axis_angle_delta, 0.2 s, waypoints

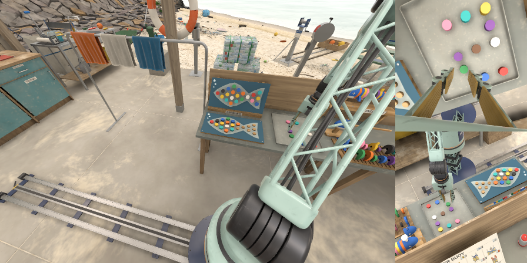R 322 -741 74, 1 2 -100, -95 -32 -1, 46. Base. Camera 50 173 772, 60 -32 -73, -46 -89 0

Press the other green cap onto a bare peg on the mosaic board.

position: -0.6 -0.7 -1.6; rotation: -0.88 0.48 -0.05 1.1
base: 0.0 0.0 0.0
